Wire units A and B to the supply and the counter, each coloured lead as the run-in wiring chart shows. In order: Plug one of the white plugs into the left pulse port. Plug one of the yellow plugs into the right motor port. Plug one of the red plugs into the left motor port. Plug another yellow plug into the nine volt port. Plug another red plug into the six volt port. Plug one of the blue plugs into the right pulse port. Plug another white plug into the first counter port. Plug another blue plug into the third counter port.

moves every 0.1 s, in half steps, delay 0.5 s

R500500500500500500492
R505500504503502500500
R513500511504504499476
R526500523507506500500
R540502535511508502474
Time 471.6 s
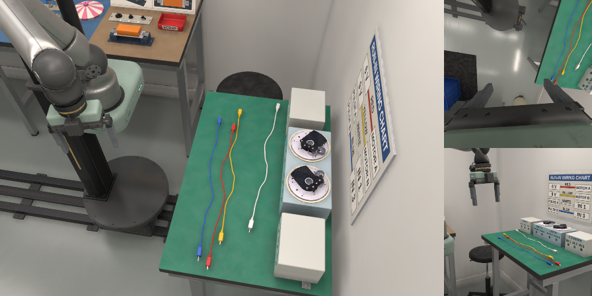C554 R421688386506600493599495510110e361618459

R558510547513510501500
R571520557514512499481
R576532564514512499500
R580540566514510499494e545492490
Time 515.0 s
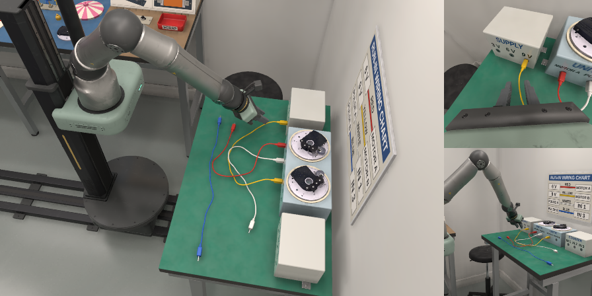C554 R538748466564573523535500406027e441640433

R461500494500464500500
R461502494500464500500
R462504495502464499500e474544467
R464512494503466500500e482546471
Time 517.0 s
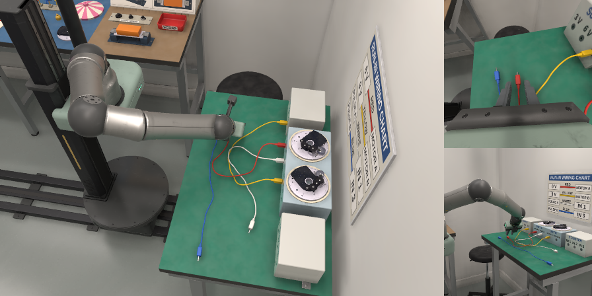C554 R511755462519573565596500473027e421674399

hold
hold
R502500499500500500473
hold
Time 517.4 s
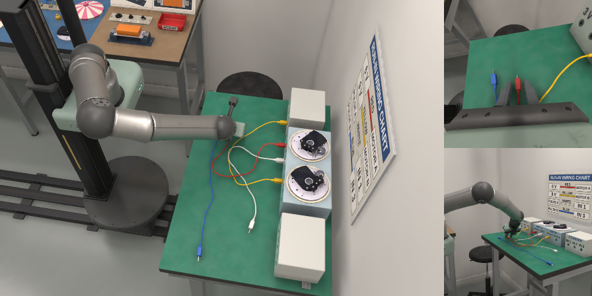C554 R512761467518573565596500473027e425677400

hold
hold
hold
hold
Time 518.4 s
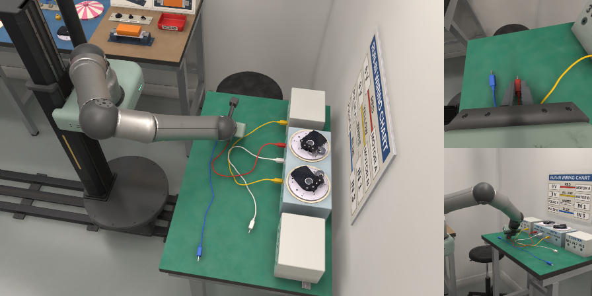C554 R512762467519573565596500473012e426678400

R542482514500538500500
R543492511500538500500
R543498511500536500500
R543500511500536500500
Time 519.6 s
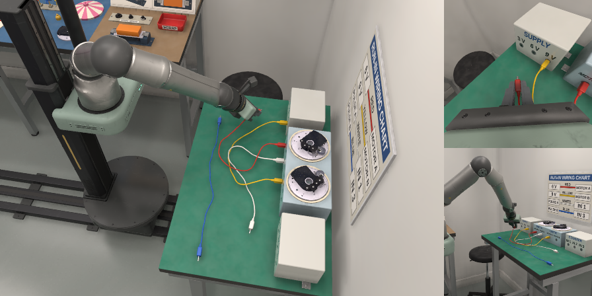C554 R534748473557573538554501416012e437647422

R537508510498536501500
R535516507500538500500
R529522506499536498500
R521524505498534501500
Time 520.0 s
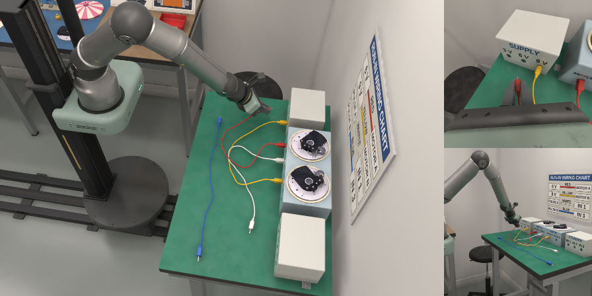C554 R543749476565573520529501404012e447638442

R514518502498526501500
R508510501498516501500
hold
R501504502
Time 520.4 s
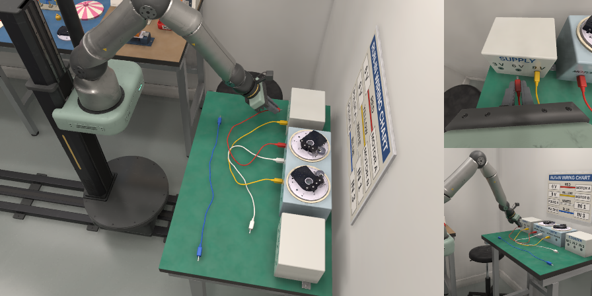C554 R551751477569573501501501400012e456635465

R500504500500500500500
hold
hold
R503500500
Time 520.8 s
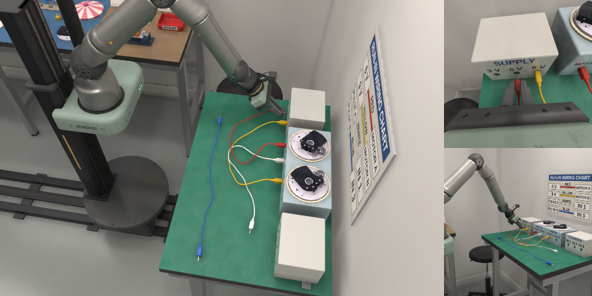C554 R554754478568573489484500401012e462637480

R507500500
R510500500
R510500500
R510500497
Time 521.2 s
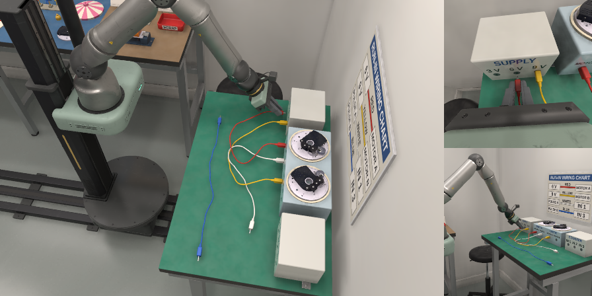C554 R554754478568573489484500401012e462638481

R510500497
R513500498
R513500498
R518502497
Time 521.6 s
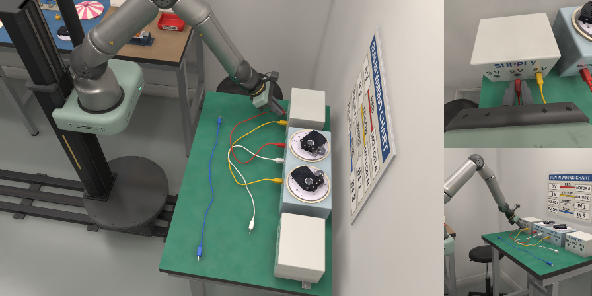C554 R556754478567573489484500401012e463638481

R518502497
R518502497
hold
hold
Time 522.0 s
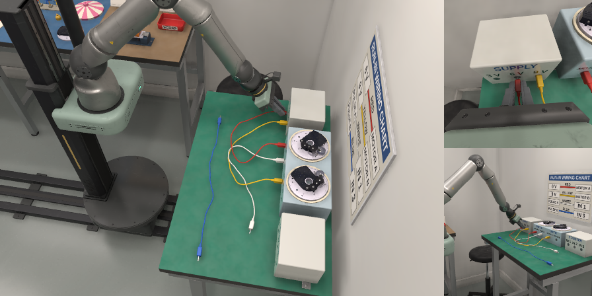C554 R557754478567573489484500401012e463639482

R504500499
R498500501
R497500500
hold
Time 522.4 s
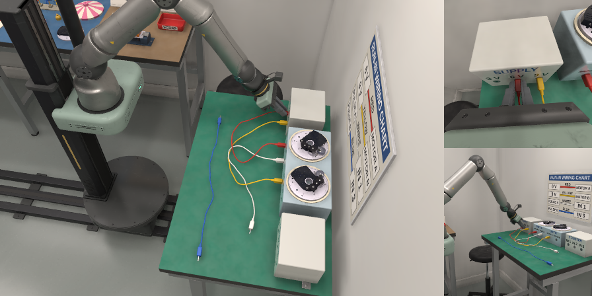C554 R558754477567573489484500401012e464639482

hold
R497500500500500500515
hold
R498500501
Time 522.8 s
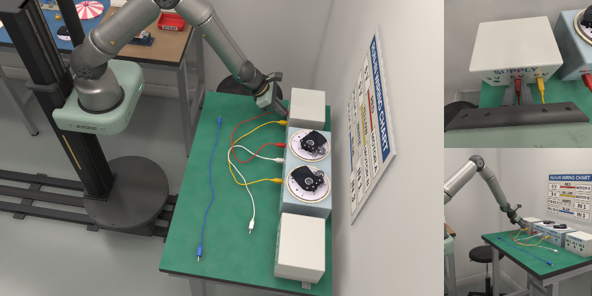C554 R558754477567573489484500401012e464639482

hold
hold
hold
R496490501
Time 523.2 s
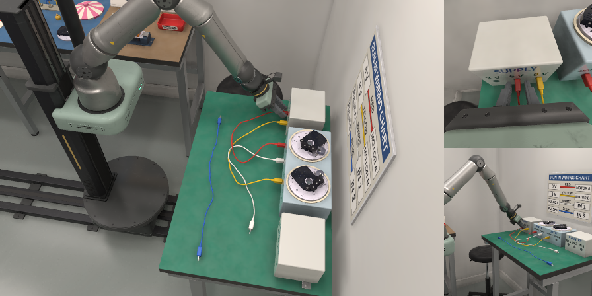C554 R558754477568573489484500401027e464639481

R490480503
R480474502500492500500
R468478503500484500500
R460484499500476500500
R458492500500468500500
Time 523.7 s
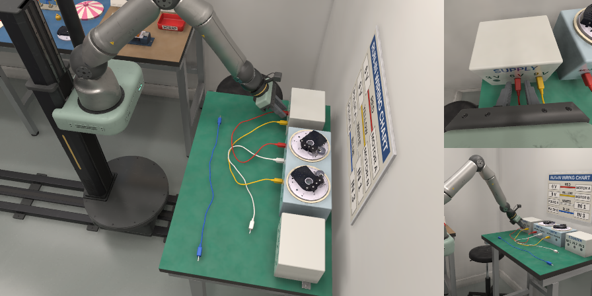C554 R558754477567573489484500401027e464639482

R458498496500464500500
R456500494502462499500
R456500494502462499500
R457500492502464499500
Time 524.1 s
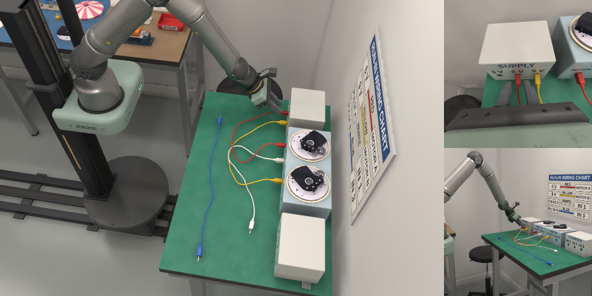C554 R552749478568573495492500400027e459635478

R456500494502462499500
R457502492500462500500
R457502492500464500500
R455500493503464500500
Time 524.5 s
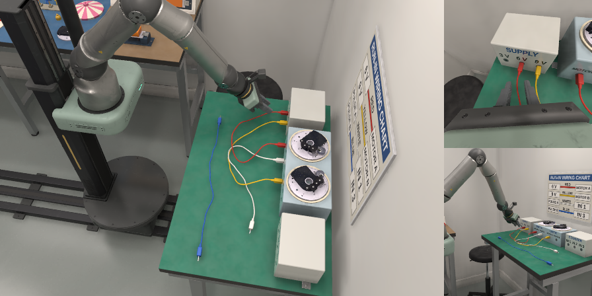C554 R543748477568573513519500402027e451633457

R454500491503462500500
R454500491502464499500
R455500493502464499500
R454500491502464499500
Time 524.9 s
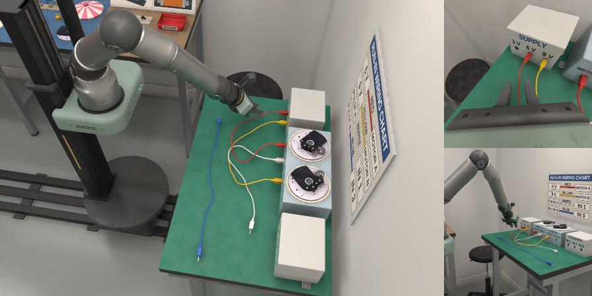C554 R533748476562572531545499411027e441639435

R455500488502464499500e457564447
R454502491501464502500
R453502492501464502500
R453504490502464499500
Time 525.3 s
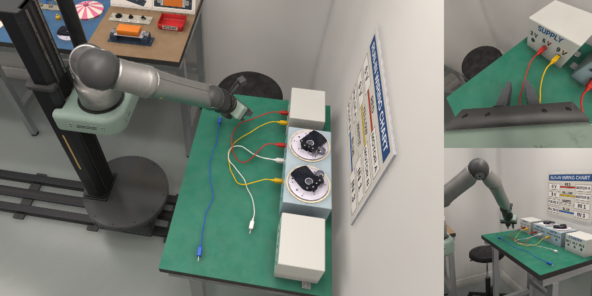C554 R523748474551572547568500427027e429651415

R455512488502464499500
R457520492500464500500
R464526494501464502500
R471526494501466502500
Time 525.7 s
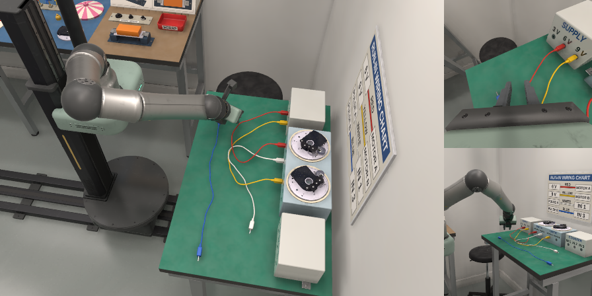C554 R513748472536572560586500448027e419664403

R481520494500476500500
R486512498500486500500
hold
R498502501500498500500
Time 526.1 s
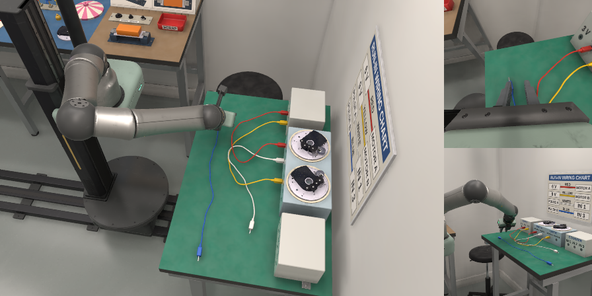C554 R503751470519571568596499473027e414675397

hold
hold
R503510510
R504522519
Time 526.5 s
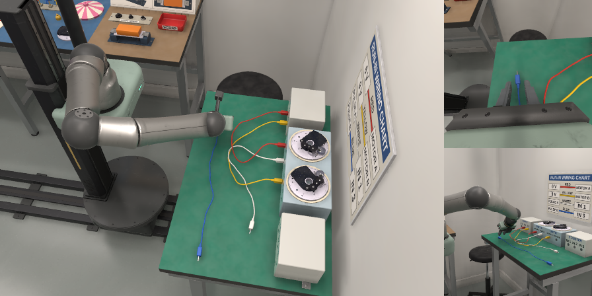C554 R499755469508571570599500489027e415682396

R503528525
R503528525
R501522519
R501512512
R501504504
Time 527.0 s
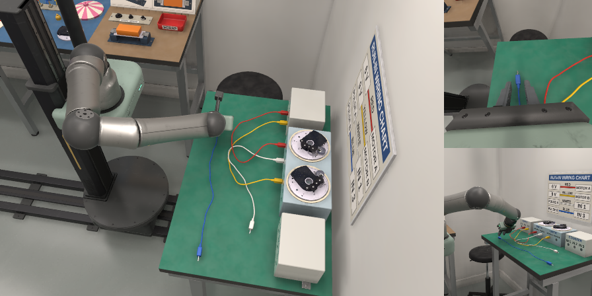C554 R499756470508571570599500490027e416682396

R501502502
hold
R500500500500500500473
hold
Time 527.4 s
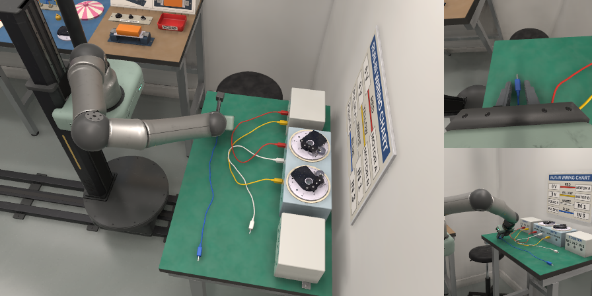C554 R500762475507571570599500490027e421685396

hold
hold
hold
hold
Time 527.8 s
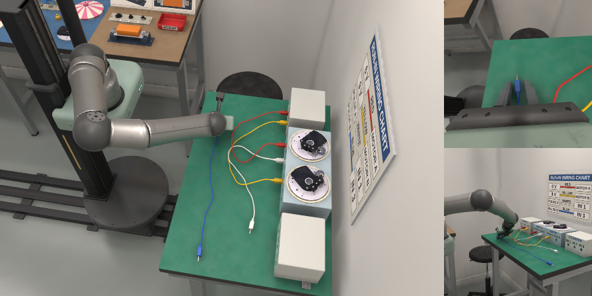C554 R500762476508571570599500490027e421685397

R500482497500502500500
R503464493500506500500
R510452483500516500500e473470500
R518448470500528500500e463464500
R524456455500534500500
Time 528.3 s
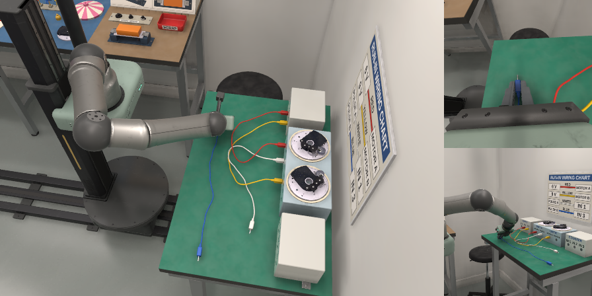C554 R500762476508571570599500490012e421685397

R531468441500536500500
R536484430500538500500
R538494426500538500500
R537498424500538500500
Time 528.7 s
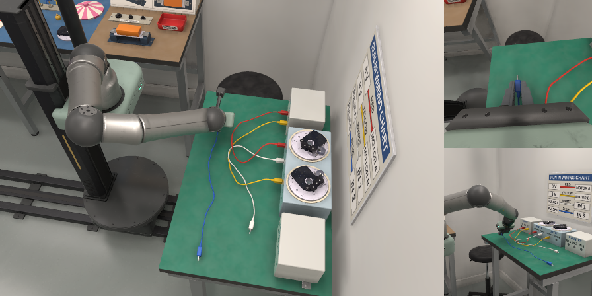C554 R501754473514571569598500481012e418680397

R537500424500538500500
R537500424500538500500
R535500423500538500500
R535500423499538498500
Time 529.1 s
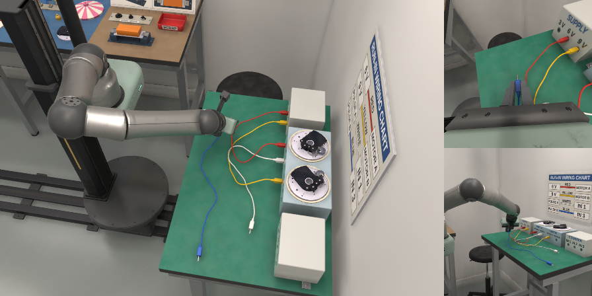C554 R508748459532571563589500454012e410673397

R535500423499538498500
R535500423500536500500
R534500421500536500500
R533500422500538500500
